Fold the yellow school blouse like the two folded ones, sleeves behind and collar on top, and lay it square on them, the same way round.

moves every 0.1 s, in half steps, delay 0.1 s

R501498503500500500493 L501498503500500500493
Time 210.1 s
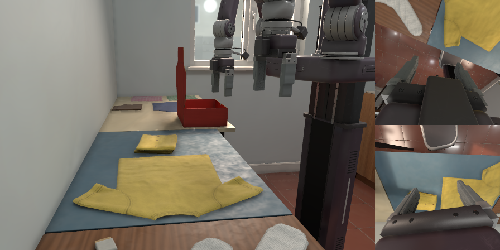C514 R536534529500600500535500406094e557413548 L554518428500600500465500594094e590411460

R500500500500496500500 L507510508500502500500
R497504498500488500488 L512530519500506500491
R493508496500482500500 L519548527500510500500
R490510497500478500489 L522558534500510500489
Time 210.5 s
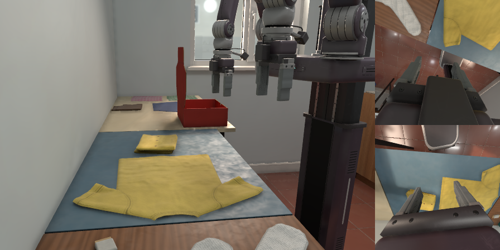C514 R535535528500600500540500408078e557414548 L555523430500600500467500595077e589412460

R489512496500474500500 L526566538500512500500
R489512496500472500489 L528570539500514500489
R489510496500472500500 L528570539500514500500
R490510494500472500491 L527570541499512502491
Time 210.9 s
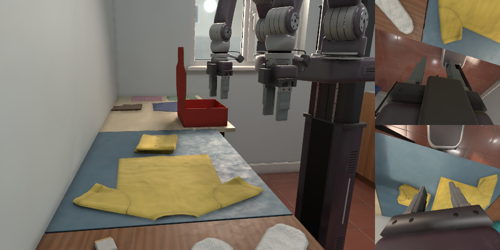C514 R533538527500600500557500418056e554417546 L560537438500600500476500597055e585417458

R490510494500474500500 L527570541499512502500
R489512496498476499493 L526566538500512500493
R490510497497478501500 L524558535500512500500
R492508498499480502500 L520550530500510500500
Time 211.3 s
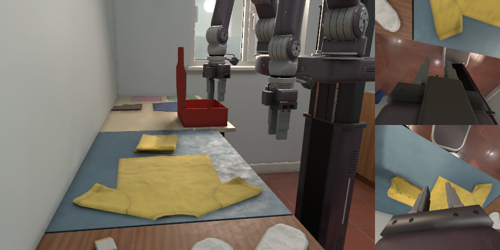C514 R530540526501600500571499430040e552419545 L566552445500600500485500599039e579426456

R497504498500486500500 L516534521500506500500
R498500499500494500500 L508516509
L502502504
hold
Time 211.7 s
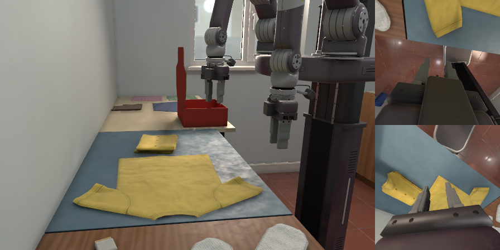C514 R529541525500600500577500436040e550421544 L568559449500600500489500599039e575433455

R502500504500500500500
hold
hold
R502498501 L502496501
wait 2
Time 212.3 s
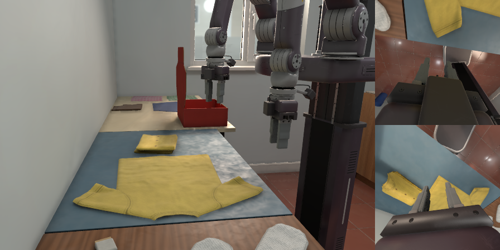C514 R529541525500600500577500436040e550421544 L568558449500600500489500599039e575432455

L501498503
hold
B501500499
B508503495
B519509488
L498500499500502500500 B532514480
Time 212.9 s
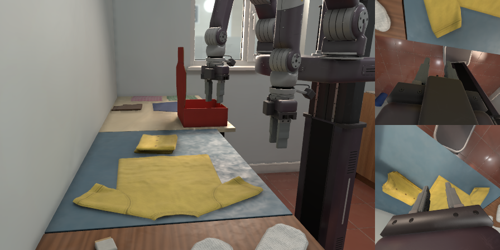C514 R529541525500600500577500436040e550421544 L567558449500600500489500599039e574432455

B544519474
L492504493 B552522469
B557524466
B558524464
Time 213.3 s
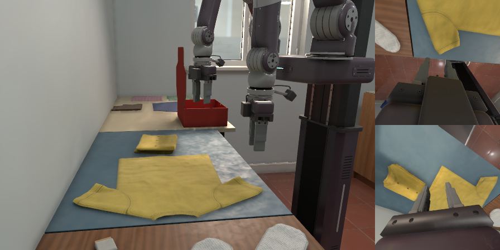C514 R514541519500600500572500430040e536421536 L547558440500600500497500600039e555432446

B556523465
B551521469
B542518474
B531513481
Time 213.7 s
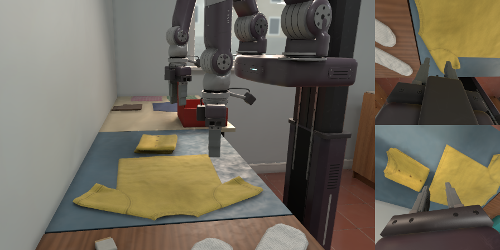C514 R495541513500600500565500424040e517421528 L521559432500600500506500600039e527432436

B519508488
hold
hold
hold
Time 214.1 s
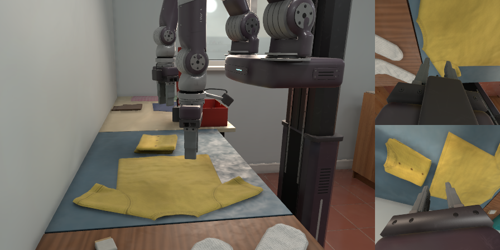C514 R484541511501600500561500421040e510420526 L506559428500600500511500599039e515432433

hold
hold
hold
hold
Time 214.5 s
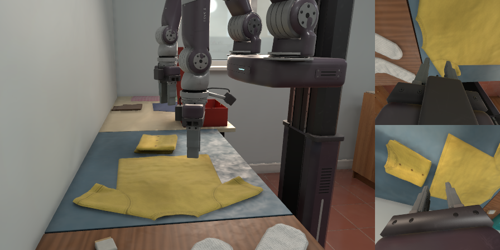C514 R485541512500600500561500421040e510421525 L507558429500600500511500599039e516432433

hold
R514508504500492500500 L511502504500510500500
R521518503500484500500 L520510505500520500500
R526526503500480500500e499508495 L525514505500524500500e492512491
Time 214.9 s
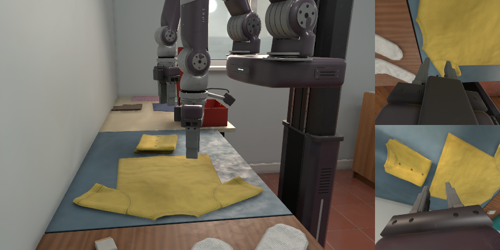C514 R485541511500600500562500421040e510421525 L507558429500600500512500599039e515433433

R529528505500478500500e498518492 L527514506500528500500e490514490
R534530506500476500500e495520488 L531516506500530500500e492516491
R536532505500474500500e495522485 L533518507500532500500e496520491
R536534505499474502500e493522484 L533518507500534500500e497520489
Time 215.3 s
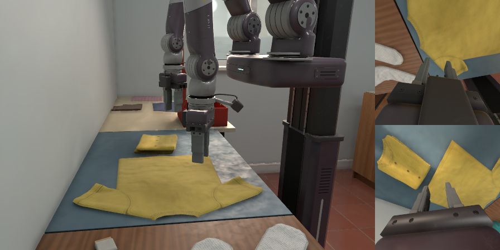C514 R491548512500600500574500433040e509425523 L512562430500600500533500594039e514436431

R536534505499472502500 L535518507500536500500
R540536507500470500500 L537520508499538502500
R540538507500470500500 L537522508499538502500
R541538505498470499500 L537520508500538500500
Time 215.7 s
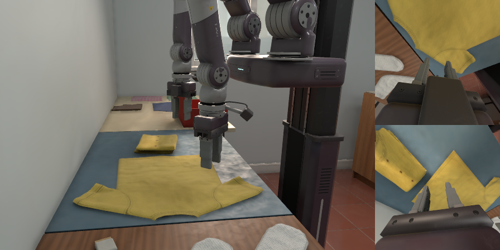C514 R498555513500600500585500447040e508430519 L518566431500600500553500585039e514440429

R541538505500470500500 L537520508500538500500
R542540508500470500500 L536520509500540500500
R540538507500470500500 L534520508500538500500
R540538507500470500500 L537520508500538500500
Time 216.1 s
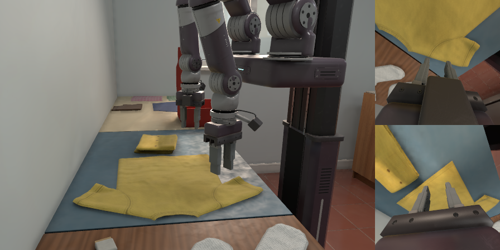C514 R507565514500600500596500470040e509438515 L527572432500600500578500563039e514446426

R538536506499470502497 L537520508500536500500
R535534507497472501497 L533518507499534502500
R535532507498474499500 L533518507499534502500
R534530506500476500500 L531516506500532500500
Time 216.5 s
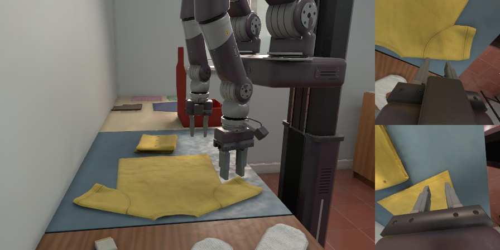C514 R515573515500600500600500492037e510446511 L534576434500600500591500540039e515453422

R529528505500478500500 L528514507500528500500
R528526504500480500500 L525514505500526500500
R525522505500482500500 L522512506500522500500
R515512502 L513506505500514500500
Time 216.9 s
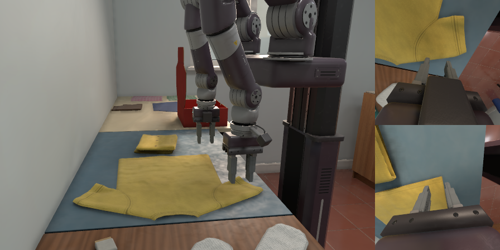C514 R521579516500600500600500509037e512454506 L540580435500600501598500519039e518459419

R508504502498496499500
hold
R501498503
Re542488538 L502498501
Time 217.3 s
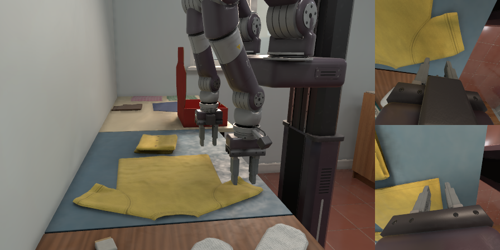C514 R523581516500600500599500514037e512456505 L541581435500600501599500513039e518461418

Re542490538
hold
hold
hold
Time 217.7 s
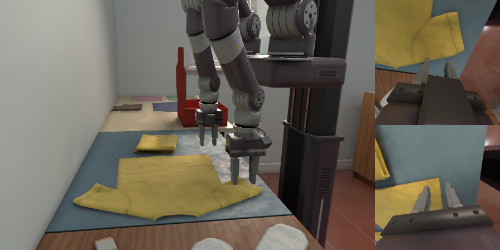C514 R523581516500600500599500514037e512456506 L541581435500600501599500513039e518461418

R502498504
R501498505 L502498504
Re543488541
Re544488539
hold
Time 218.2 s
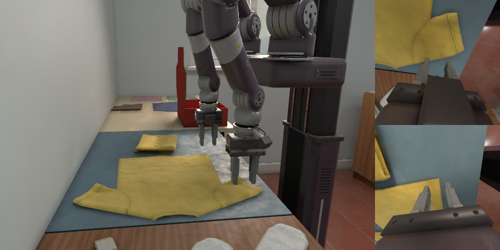C514 R523581516500600500599500514037e512456506 L541581435500600501599500513039e518461418

hold
R498506499 L499506502
R497514498 L497514501
R495518497 L496520502
R493522496 L496522502
R495524497 L498522503
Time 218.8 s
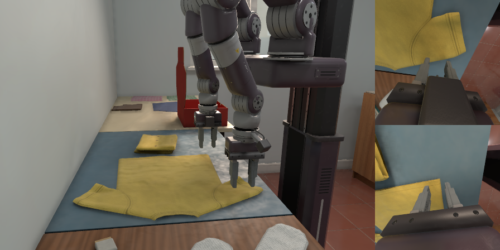C514 R522583515501600500599499514037e511458506 L541584435500600501599500513039e517463418

R497524498 L499524502
R498524499 L499524502
R500522500 L501522503
R501520503 L501518503
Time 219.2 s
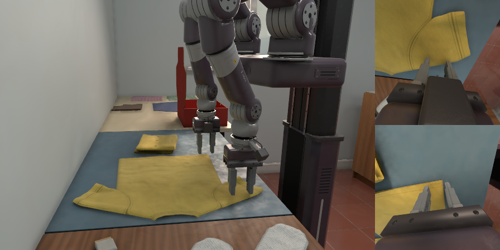C514 R521589514501600500599499514037e510464505 L540589435500600501599500513039e517469419

R501518503 L502516501
L502508501
R502502501 L502502501499500502497
L502498501499500502508
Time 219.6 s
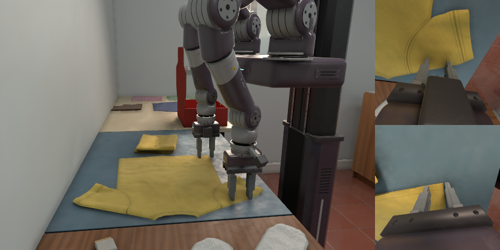C514 R521593515501600500599499513037e510468505 L540593435500600501599500513039e517473419

hold
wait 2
R501502503 L501502503
R499506502 L501506503
hold
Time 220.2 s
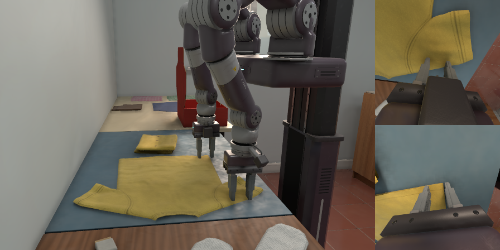C514 R521593515500600500599500514037e510468505 L540593435499600500599501513037e517473418

hold
hold
hold
hold
hold
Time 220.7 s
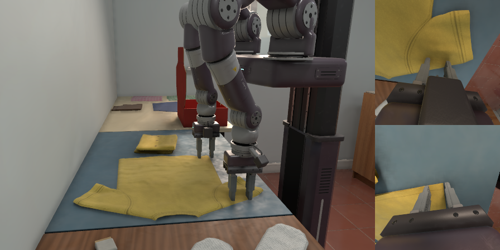C514 R521593514500600500599500513037e510468505 L540593435499600500599501513037e517473419

R500506500500500500496 L502504501498500499495
L499504502
R497504501499500497496 L497504501501500498494
R496504502499500497500 L496504500
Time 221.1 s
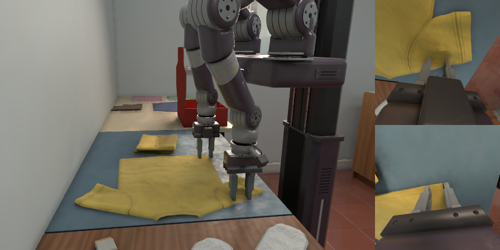C514 R520593514499600500599501513033e511468504 L540593435500600500599500513033e516473419

R496504502498500499495 L495504501500500500495
R496504500500500500500 L495504501
R496504500501500498495 L495504501500500500496
R496504500 L494504499
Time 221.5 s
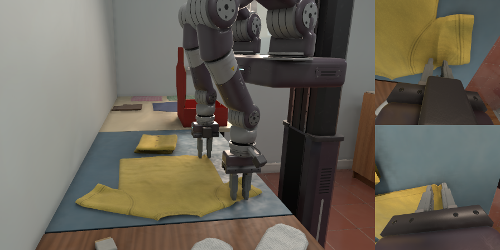C514 R520593514500600500599500513023e510468505 L539593435500600500599500513023e516473420

R495504501498500499496 L496504500500500500495
R495504501 L494504499
R496504500500500500496 L495504501500500500496
R496504500 L493504500
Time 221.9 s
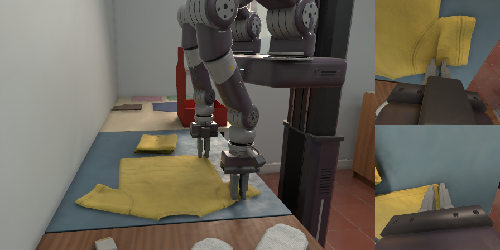C514 R519593514500600500599500514014e509468506 L538593435500600500599500514014e515472420

R495504501500500500497 L496504500500500500497
R495504501 L496504500
R496504500 L495504501500500500497
hold
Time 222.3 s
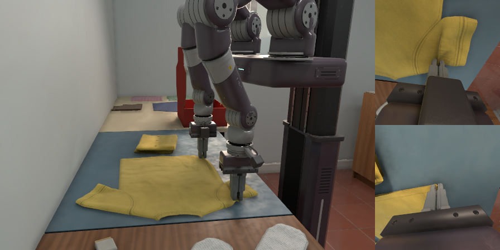C514 R518593514500600500599500514005e508467506 L537593435500600500599500514006e515472420

R497504501
hold
hold
hold
hold
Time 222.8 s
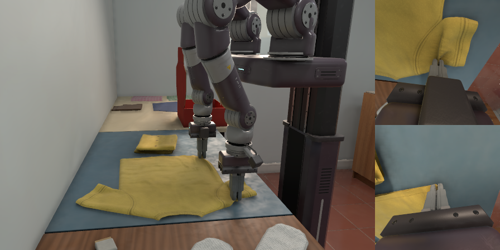C514 R517593514500600500599500514005e508467506 L537593435500600500599500514003e515472421

hold
hold
hold
hold
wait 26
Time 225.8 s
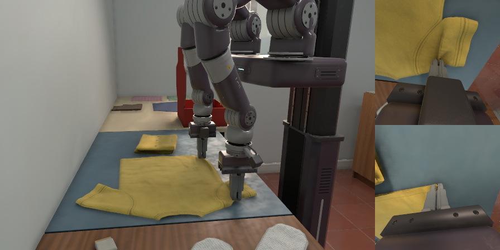C514 R517593514500600500599500514005e508467506 L537593435500600500599500514003e515472421

hold
hold
hold
hold
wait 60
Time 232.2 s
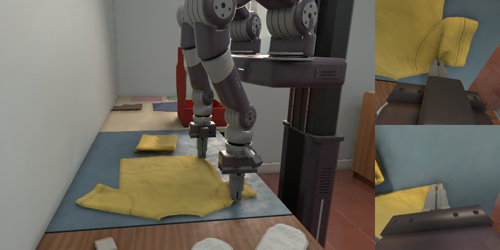C514 R517593514500600500599500514005e508467506 L537593435500600500599500514003e515472421

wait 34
Re487508490
hold
hold
hold
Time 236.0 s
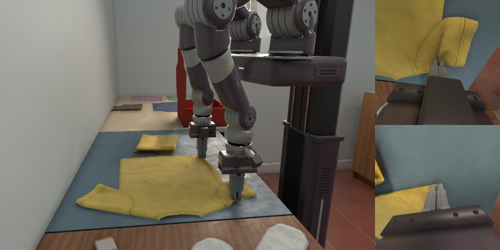C514 R517593514500600500599500514005e507468505 L537593435500600500599500514003e515472421

R499496502 L499494502
R497488501 L497482501
R497482501 L494474499
R497480501 L493470500
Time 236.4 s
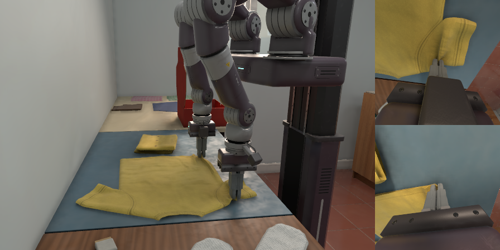C514 R517591514500600500599500514005e507467505 L536591435500600500599500514003e515470421

R497480501 L492470502
R495480501 L490470501
R493480500 L487472499
R490482501 L485474498501500498500
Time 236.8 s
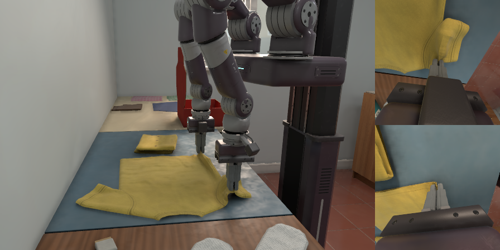C514 R515587514500600500599500514005e506462506 L534584434500600500599500514003e514463422

R488484500502500497500 L482474499500500496500
R487484499503500495500 L479474500501500494500
R482484499503500495500 L473474498503500495500
R479486500503500495500 L470474496503500495500
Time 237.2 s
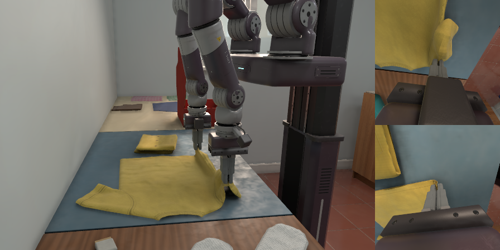C514 R513584513502600501599498514005e505458508 L530580434502600501599498514003e512456425

R476486498506500494500 L467478497504500493500
R476488498506500494500 L463482497504500493500
R475492495504500493500 L461486496501500494500
R476496498504500493500 L462490494501500494500
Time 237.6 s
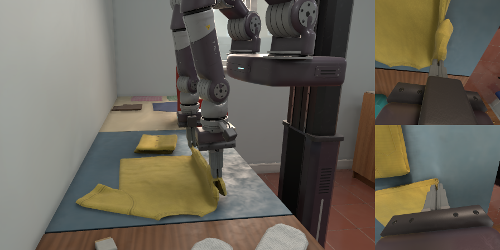C514 R507581513507600505599493513005e503455509 L522575433507600504599492514003e511449428

R475498499506500494500 L464496495502500492500
R478502499504500493500 L464502495505500491500
R480504495502500492500 L463506497503500490500
R480506495503500490500 L463510497502500492500
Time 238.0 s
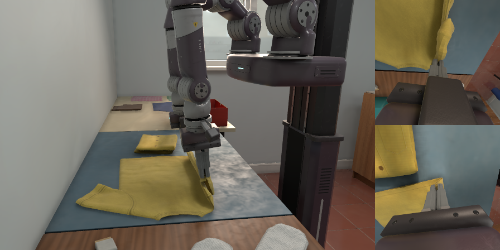C514 R502581512512599508598487513005e499455510 L513574432513599506598486513003e508448430

R480508498505500491500 L465512496502500492500
R481508501504500493500 L467514497502500492500
R483508502504502493500 L469514498502500492500
R482508499504500493500 L471514497502500492500
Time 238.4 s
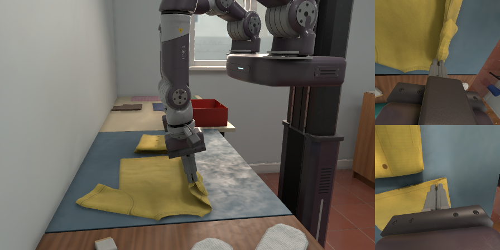C514 R498583511518598511597481513005e497458511 L506577431519598508597480513003e505452431

R487510499504500493500 L474514497502500492500
R488510500504500493500 L474516497502500492500
R488510500503500495500 L478518499501500494500
R490510501503500495500 L479520500501500494500
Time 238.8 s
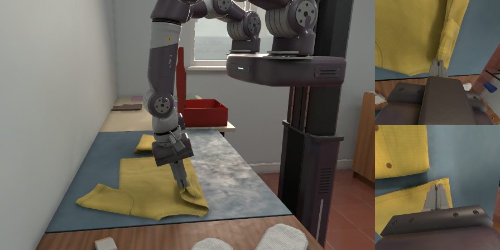C514 R494585511524596514596475512005e495462511 L500581430526596510595473512003e502458431

R491510499503500495500 L482520499501500494500
R493512500503500495500 L485522498503500495500
R495512501503500495500 L487520499502500497500
R495510501503500495500 L488518500500500496500
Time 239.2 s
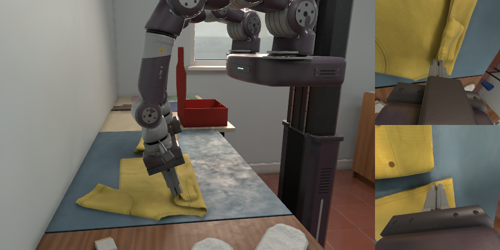C514 R492588511528595517595470511005e493466512 L496586429530595512594468512003e500465431

L493510500
L499502502
hold
hold
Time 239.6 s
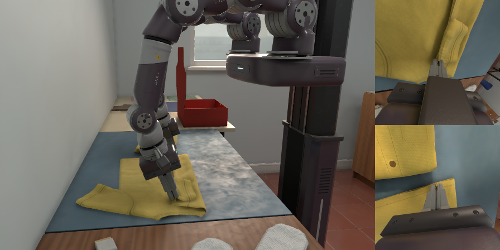C514 R491589511529594518594468511005e493469512 L494588429532594512594467512003e500469432

R497502501 L502502501
R491506499 L502506501
R489506498498500499500 L502508501
R491506499498500499519 L500506500500500500521
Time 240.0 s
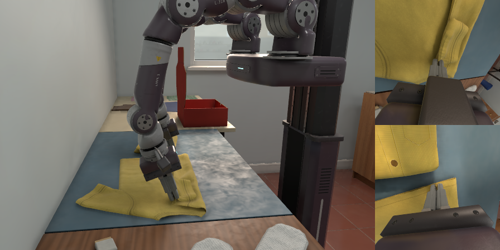C514 R490590510529594518594468511005e493470512 L494589429532594512594467512003e499470432

L502504501
hold
hold
L501498503
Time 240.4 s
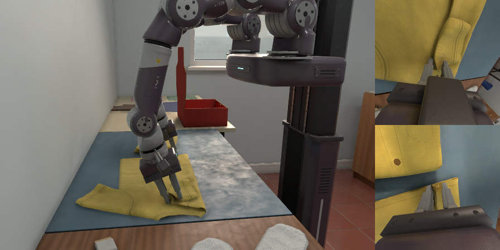C514 R489590510530594517594468511024e492471512 L494590429532594512594467512024e499471432

hold
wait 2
R499482502499500502500 L499480502499500502500
R496466500498500503503 L496462500498500503503
R491456499497500505500 L491452499499500506500
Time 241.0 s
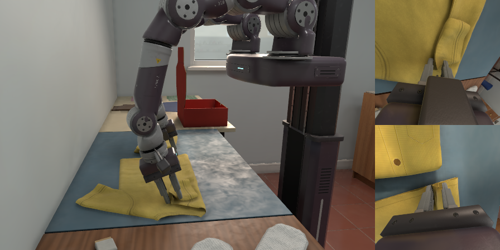C514 R489589510529594517594469511024e492470513 L494589429532594512594467512024e499470432

R488458497497500505500 L488454500499500506504
R480464495496500507500 L482460499497500505500
R475472495496500507505 L475470499496500507500
R465478496493500508500 L463478497496500511500
